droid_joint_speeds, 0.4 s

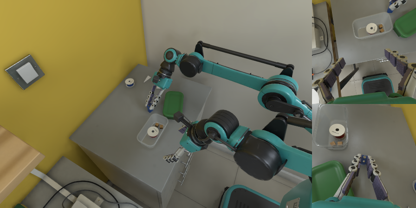R joints 9 70 94 39 86 -85, 825 -141 47, 17 61 -77, 96 -26 0, 16. L joints -17 15 117 -9 62 19, 619 32 116, 49 -1 -87, -1 -100 0, 116. Torso joints 21. Camera 510 305 720, 34 -53 -78, -87 -48 -5

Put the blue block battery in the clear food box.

[-0.06, -0.15, -0.11, 0.00, 0.01, -0.01, 0.94, 0.00, 0.00, 0.00, 0.00, 0.00, 0.00, 0.00, 0.000]
